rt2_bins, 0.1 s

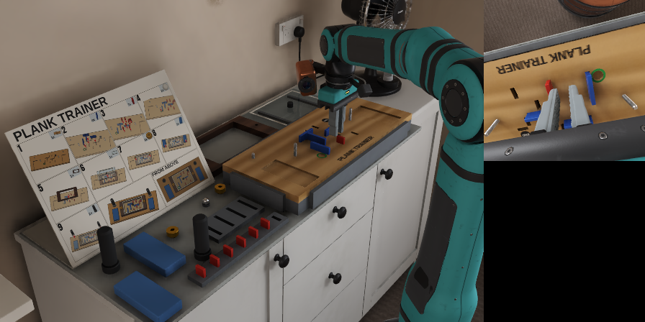R 533 -88 115, 0 0 -100, -41 91 0, 15. Camera -563 662 792, 79 -35 -50, -42 -91 -3

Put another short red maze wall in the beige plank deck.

0 119 144 127 128 128 128 220
